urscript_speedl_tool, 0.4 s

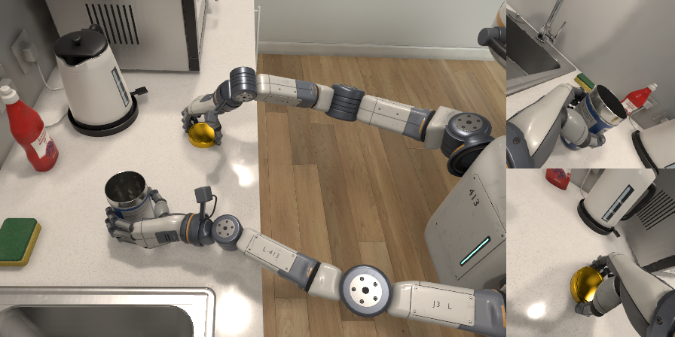R -99 711 690, -1 100 0, -88 -1 48, 77, tips 16 2 125, 21 94 125, 4 94 125, -13 88 122, -28 90 109. L -224 657 434, -64 21 74, 76 1 65, 71, tips 15 -3 124, 21 -89 125, 4 -90 125, -13 -90 121, -28 -87 109. Camera 725, 3 78 63, 100 -4 0

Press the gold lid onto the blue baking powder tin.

speedl(in_tool([0.034, -0.021, -0.139, 0.00, 0.00, 0.00]), a=5) # right
rq_move(89) # right
set_thumb([-0.003, 0.002, -0.002]) # right
set_index([0.000, 0.000, 0.000]) # right
set_middle([0.000, 0.000, 0.000]) # right
set_ring([0.001, 0.002, 0.000]) # right
set_little([0.000, 0.000, 0.000]) # right
speedl(in_tool([0.020, 0.045, -0.035, 0.00, 0.00, 0.00]), a=5) # left
rq_move(106) # left
set_thumb([0.000, 0.000, 0.000]) # left
set_index([0.000, 0.000, 0.000]) # left
set_middle([0.000, 0.000, 0.000]) # left
set_ring([0.000, 0.000, 0.000]) # left
set_little([0.000, 0.000, 0.000]) # left
